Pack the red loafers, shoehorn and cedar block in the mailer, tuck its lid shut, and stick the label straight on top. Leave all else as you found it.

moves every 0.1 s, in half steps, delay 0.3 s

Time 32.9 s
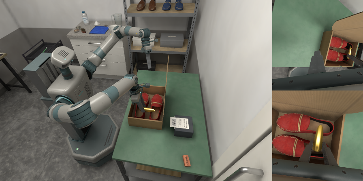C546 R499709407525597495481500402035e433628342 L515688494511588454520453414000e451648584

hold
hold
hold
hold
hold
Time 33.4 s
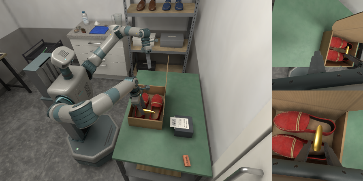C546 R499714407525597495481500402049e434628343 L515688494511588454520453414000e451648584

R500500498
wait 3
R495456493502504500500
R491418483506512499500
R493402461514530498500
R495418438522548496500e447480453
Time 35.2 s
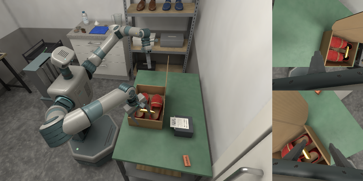C546 R498696379528596504421526444089e413627323 L515688493511588454520453414000e451648584

R517506426524568498500e482528469
R526506430524568498500e495536470
R535508435524568498500
R543510437524568498500
R555510443524568498500
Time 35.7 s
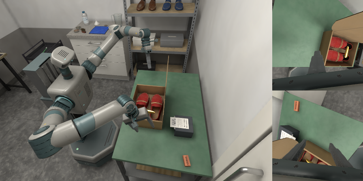C546 R500697361532594507405532499089e405630314 L515687493511588454520453414000e451648584

R561510446524568498500e533530500
R573514452526568497500e542534505
R581516455526568495500e549530511
R590520457525566493500e555520523
R596522458525566493500
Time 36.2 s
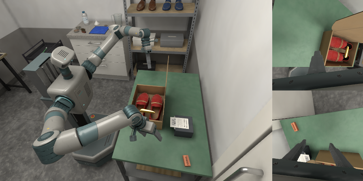C546 R511699348536593507419528551089e407636311 L515688493511588454520453414000e451648584

R603524461527566493500
R609524460527568491500
R613528459526568489500
R613534459525566489500
R599546462523558490500
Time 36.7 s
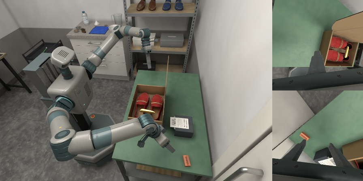C546 R531704339542591505454516587089e418641316 L515687493511588454520453414000e451648584

R580552469519546491500
R549540479511530492500
R523520490
hold
hold
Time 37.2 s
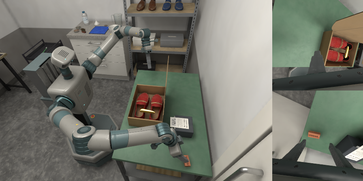C546 R552714331548587501496501600089e433650324 L515688493511588454520453414000e451648584

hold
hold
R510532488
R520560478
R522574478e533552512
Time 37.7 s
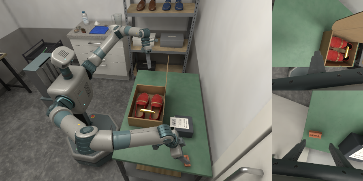C546 R554715330550587500500500600089e435652325 L515687493511588454520453414000e450648584

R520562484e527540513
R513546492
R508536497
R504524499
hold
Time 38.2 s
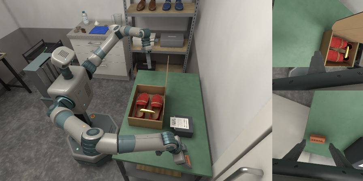C546 R558726327550587500499500600089e439658326 L516688493511588454520453414000e451648584

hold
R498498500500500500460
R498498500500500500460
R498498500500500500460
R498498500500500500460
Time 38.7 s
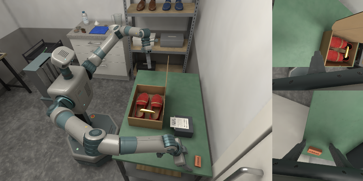C546 R559731327550587500500500600089e441661327 L515688493511588454520453414000e450648584

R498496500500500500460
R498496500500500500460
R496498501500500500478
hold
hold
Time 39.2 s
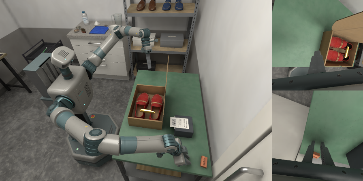C546 R559731327550587500500500600008e441661327 L515688493511588454520453414000e450648584

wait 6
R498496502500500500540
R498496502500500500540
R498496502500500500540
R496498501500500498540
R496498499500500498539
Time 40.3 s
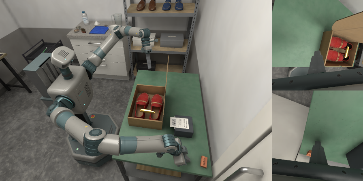C546 R559731327550587500500500600000e441661327 L515688493511588454520453414000e450648584

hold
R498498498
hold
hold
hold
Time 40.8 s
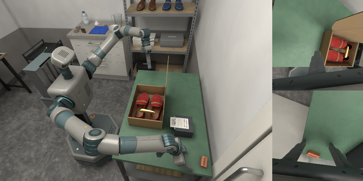C546 R559731327550586500499501600088e440661327 L515687493511588454520453414000e450648584

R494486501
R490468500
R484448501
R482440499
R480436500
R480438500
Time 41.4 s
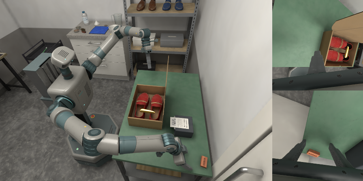C546 R559728327550586500500501600088e440660327 L515688493511588454520453414000e450648584

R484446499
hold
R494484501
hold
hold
